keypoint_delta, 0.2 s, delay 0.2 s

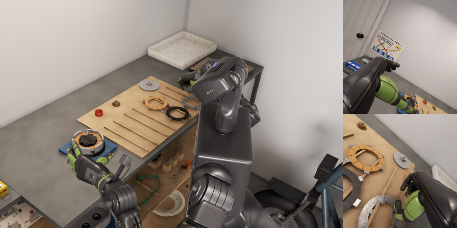R 165 1050 1669, -6 100 4, -81 -8 58, 15, tips 17 26 107, 17 68 107, 6 44 74, -10 40 66, -22 39 60. L -169 802 905, -5 24 97, 97 24 -1, 96, tips 15 12 123, 21 -106 124, 4 -106 125, -13 -107 122, -28 -104 102. Base. Camera 1107, 5 58 81, 100 -9 0

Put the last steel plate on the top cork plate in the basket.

R501521497504501498496500503t500499500i500499500m500500500r500500500l501500500 L500500500500500500500500500 B500500500
